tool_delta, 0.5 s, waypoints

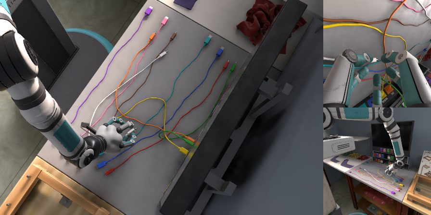R -123 1225 190, 47 79 40, 87 -50 -5, 37, tips 0 -27 146, 25 -8 146, 16 22 146, -16 21 147, -25 -8 146. Base. Camera 1274, 1 98 22, 100 -1 0

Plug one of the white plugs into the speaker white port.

R495505517498497504507t500496500i504499500m502503500r498503500l497499500 B500500500
